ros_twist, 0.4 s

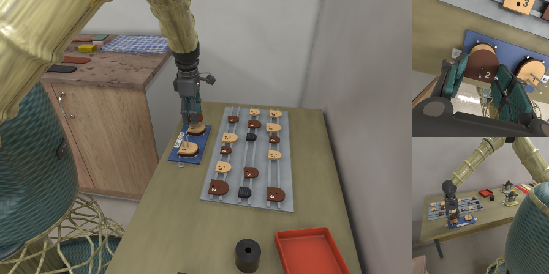R 544 234 75, 1 -1 -100, -29 -96 0, 52. Base. Camera 535 -573 591, 5 79 -61, 99 -10 -4

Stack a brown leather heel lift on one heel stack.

twist: {linear: {x: 0.001, y: 0.000, z: -0.061}, angular: {x: 0.00, y: 0.00, z: 0.00}}
gripper: {position: 0.046}
cmd_vel: {linear: {x: 0.000, y: 0.000}, angular: {z: 0.000}}
